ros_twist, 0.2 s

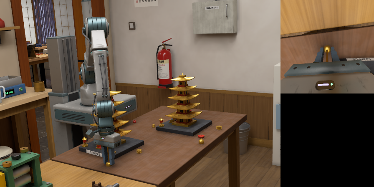R 399 -324 19, 0 -1 -100, -100 3 0, 23. Base. Camera 1373 -1442 631, -56 80 -22, 82 57 -6

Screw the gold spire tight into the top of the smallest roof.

twist: {linear: {x: 0.000, y: 0.011, z: 0.139}, angular: {x: 0.00, y: 0.00, z: 0.04}}
gripper: {position: 0.000}
cmd_vel: {linear: {x: 0.000, y: 0.000}, angular: {z: 0.00}}
